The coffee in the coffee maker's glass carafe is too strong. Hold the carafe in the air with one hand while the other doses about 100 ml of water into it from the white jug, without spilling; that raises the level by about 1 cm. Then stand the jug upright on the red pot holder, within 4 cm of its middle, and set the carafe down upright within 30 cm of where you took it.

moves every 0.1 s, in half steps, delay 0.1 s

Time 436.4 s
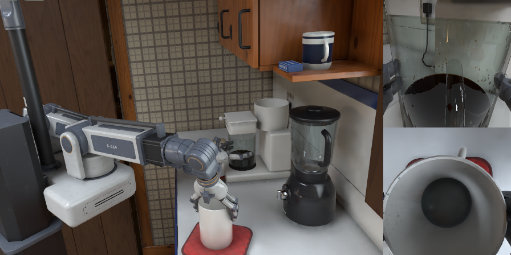C520 R508644459513593535593500464092t500442645i512550647m488552647e480589453 L541646572584505554554500416107t500564646i512440647m488440647e466634542

Rt500499500i500501500m500501500
Rt500498500i500502500m500502500
Rt500497500i500503500m500503500
Rt500495500i500507500m500506500
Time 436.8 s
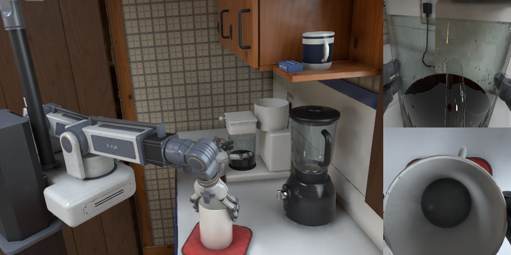C520 R508644459513593535593500464097t500440645i512552647m488554647e480589453 L541646572584505554554500416107t500564646i512440647m488440647e466634542

Rt500489500i500515500m500513500
Rt500487500i500516500m500516500
Ri500511500m500513499
Ri500507500m500506500
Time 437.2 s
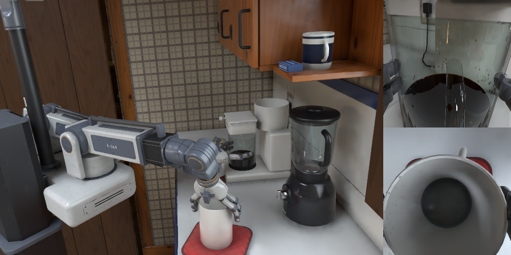C520 R508644459513593535593500464121t500429645i512567647m488568647e480589453 L541646572584505554554500416107t500564646i512440647m488440647e466634542

Ri500504500m500502500
hold
Rt500500501
hold
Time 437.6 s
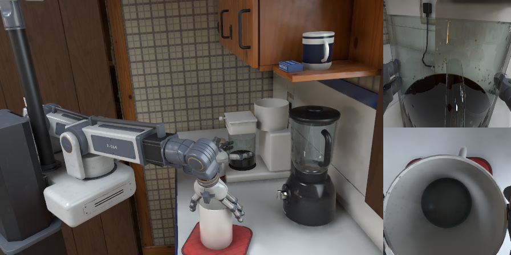C520 R508644459513593535593500464126t500424645i512574647m488574646e480589453 L541646572584505554554500416107t500564646i512440647m488440647e466634542

R497494497
R495490494t500501500 L498496501
R492480488 L498498501
R490464483t500501500 L498500501
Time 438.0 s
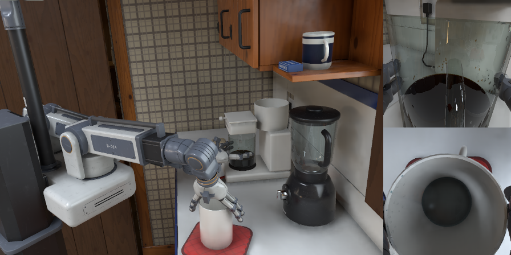C520 R507644458513593535593500464126t500424646i512574647m488574646e479588452 L541646572584505554554500416107t500564646i512440647m488440647e466634542

R490446478 L496500502
R492428482 L496500500
R492418488 L497500499
R495418494 L498500501
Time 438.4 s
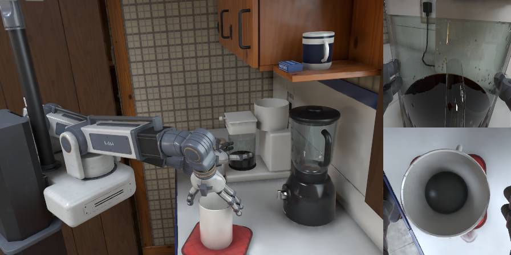C520 R506634454513593535593500464126t500425646i512574647m488574646e479580449 L541647572584505554554500416107t500564646i512440647m488440647e466635542

R496426495 L498500501
R497440497
R496458500 L497498499
hold
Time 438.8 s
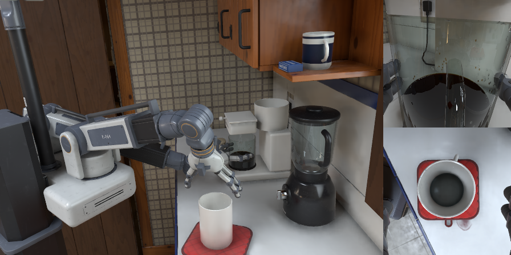C520 R506619453513593535593500464126t500425646i512574647m488574646e479568447 L541648572584505554554500416107t500564646i512440647m488440647e467636542

R498494501 L498496501
hold
hold
Lt500483502i500515502m500516502
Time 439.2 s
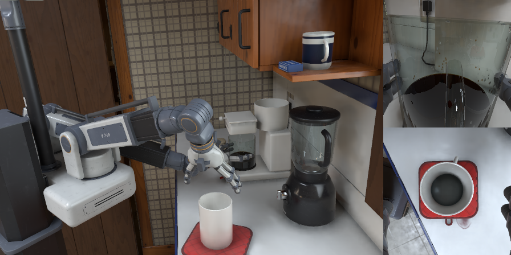C520 R506617453513593535593500464126t500425646i512574647m488574646e479567447 L541648572584505554554500416107t500564646i512440647m488440647e467636542

Lt500497501i500503501m500503501
Lt500501500i500499500m500499500
Lt500502500i500498500m500498500
Lt500503500i500497500m500497500
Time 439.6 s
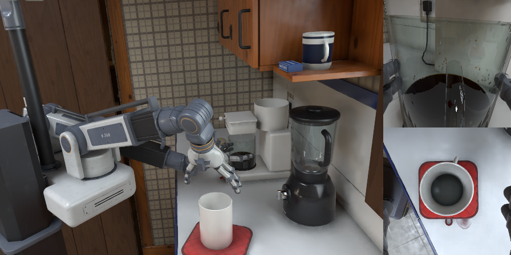C520 R505617453513593535593500464126t500425646i512574647m488574646e479567447 L541648572584505554554500416110t500566645i512438647m488438647e467636542

Lt500505500i500494500m500494500
L498500501t500509500i500490500m500491500
R498496501 Lt500505500m500492500
Lt500503500i500495500m500495500
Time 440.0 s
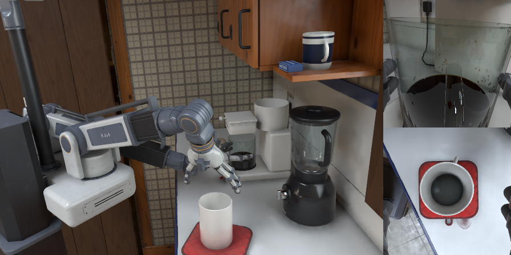C520 R505617453513593535593500464126t500425646i512574647m488574646e479567447 L541648572584505554554500416124t500572645i512431647m488431647e467636542

hold
L496498500
L487498495499500503500
L474496487496502506500
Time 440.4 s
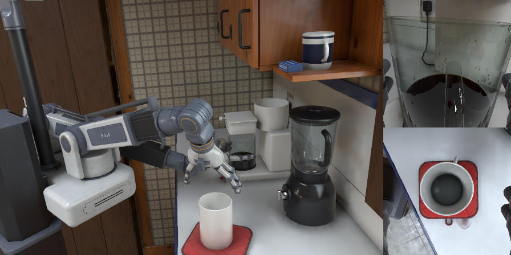C520 R505617453513593535593500464126t500425646i512574647m488574646e479567447 L541648572584505554554500416126t500575645i512426647m488426647e466636542

L459496477493502510500
L442496469492506512500
L424496464490512516500
L413494467489516518500
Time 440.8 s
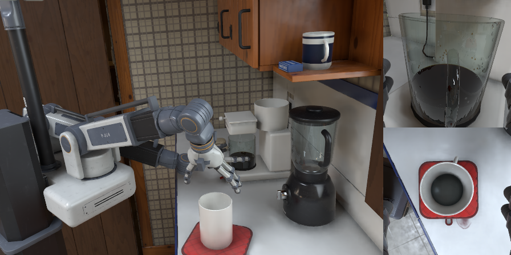C520 R505617453513593535593500464126t500425646i512574647m488574646e479567447 L534648567584512552553500415126t500576645i512426647m488426647e458632540

L410494475490520518500
L417494487492522517500
L435496497495520513500
L457496502497514508500
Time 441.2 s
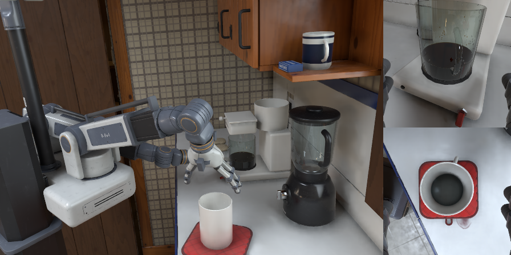C520 R505617453513593535593500464126t500425646i512574647m488574646e479567447 L516648561588526539540500409126t500576645i512426647m488426647e438624542

L479498503498508505500
hold
hold
hold
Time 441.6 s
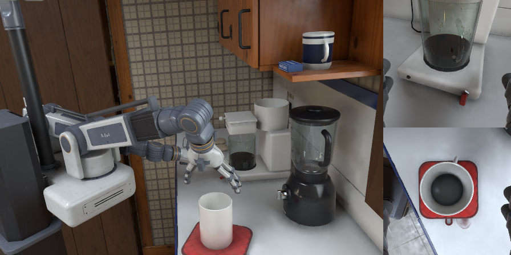C520 R505617453513593535593500464126t500425646i512574647m488574646e479567447 L511648561589531532534500406126t500576645i512426647m488426647e432621546

hold
hold
L499500503
hold
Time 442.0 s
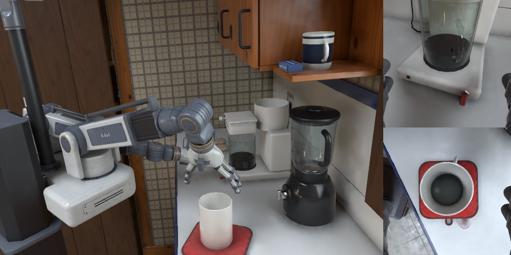C520 R505617453513593535593500464126t500425646i512574647m488574646e479567447 L511648561589531532534500406126t500576645i512426647m488426647e432621546

hold
hold
hold
hold
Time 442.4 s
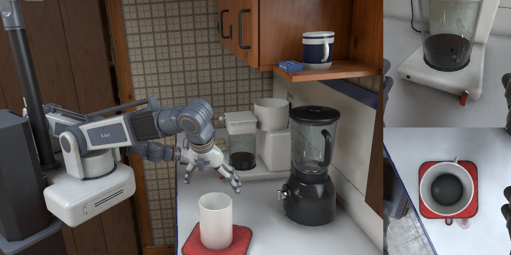C520 R505617453513593535593500464126t500425646i512574647m488574646e479567447 L511648561589531532534500406126t500576645i512426647m488426647e432621546

hold
hold
hold
hold
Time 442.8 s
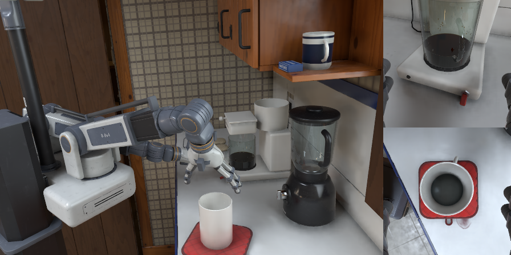C520 R505617453513593535593500464126t500425646i512574647m488574646e479567447 L511648561589531532534500406126t500576645i512426647m488426647e432621546

hold
hold
hold
hold
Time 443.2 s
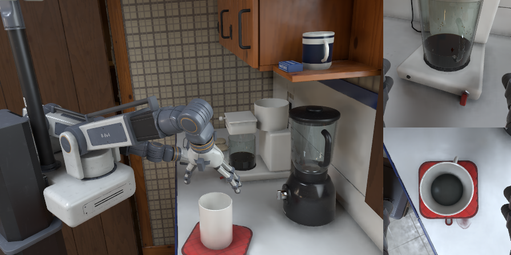C520 R505617453513593535593500464126t500425646i512574647m488574646e479567447 L511648561589531532534500406126t500576645i512426647m488426647e432621546

hold
hold
hold
hold
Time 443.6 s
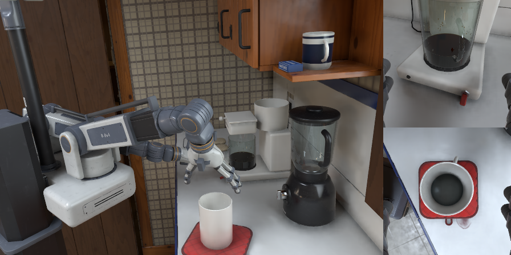C520 R505617453513593535593500464126t500425646i512574647m488574646e479567447 L511648561589531532534500406126t500576645i512426647m488426647e432621546

done
